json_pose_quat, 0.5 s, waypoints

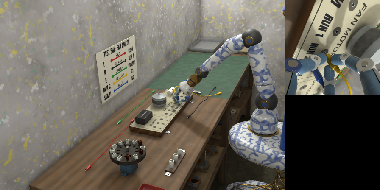R 574 -22 68, 64 -1 -77, 77 0 64, 12, tips 0 -20 147, 11 0 143, -11 0 143. Base. Camera -46 1562 866, 43 -80 -41, -89 -45 -6
{"arm": {"position": [0.574, -0.022, 0.068], "rotation": [0.246, 0.666, 0.662, 0.239], "gripper": 0.012, "thumb": [0.000, -0.020, 0.147], "index": [0.011, 0.000, 0.143], "middle": [-0.011, 0.000, 0.143]}, "base": [0.000, 0.000, 0.000]}

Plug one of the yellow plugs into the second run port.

{"arm": {"position": [0.572, -0.021, 0.063], "rotation": [0.245, 0.667, 0.662, 0.238], "gripper": 0.008, "thumb": [0.000, -0.021, 0.147], "index": [-0.008, -0.003, 0.133], "middle": [0.008, -0.003, 0.133]}}
